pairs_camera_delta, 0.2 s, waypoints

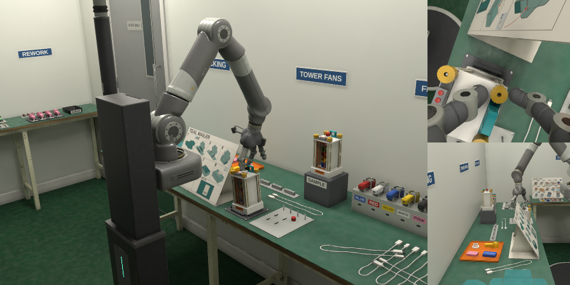R 142 98 1909, -17 89 42, 54 -27 79, 25, tips 0 -25 176, 30 122 159, 0 23 178, -30 122 159. Base. Camera 881, -4 -95 -31

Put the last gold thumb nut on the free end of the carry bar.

position x=+0 y=-4 z=-1 grip=+1 thumb thumb_x=+0 thumb_y=+0 thumb_z=+0 index index_x=+0 index_y=+2 index_z=-1 middle middle_x=+0 middle_y=-1 middle_z=+0 ring ring_x=+0 ring_y=+3 ring_z=-3 | base forward=+0 left=+0 turn_left=+0.0
